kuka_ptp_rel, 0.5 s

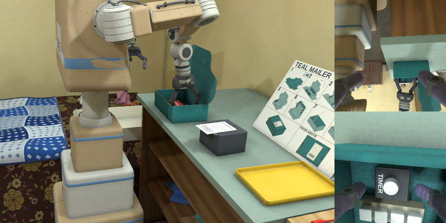R joints 103 -7 -119 97 -61 -1 14, 358 -41 861, 16 0 -99, -99 1 -16, 61, tips 0 -39 146, 0 38 147. L joints 100 75 -130 69 -71 68 -102, 280 441 922, -1 -82 -57, 100 -2 0, 70, tips 0 44 146, 0 -43 147. Torso joints 504. Base. Camera -201 -1287 1336, 34 88 -34, 94 -34 5

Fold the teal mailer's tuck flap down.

R: PTP_REL {A1 11.06, A2 6.94, A3 7.51, A4 9.51, A5 -2.26, A6 8.35, A7 2.70}
R: GRIP(61.8)
L: PTP_REL {A1 2.10, A2 -1.47, A3 4.62, A4 3.81, A5 -1.48, A6 -6.40, A7 6.68}
L: GRIP(69.8)
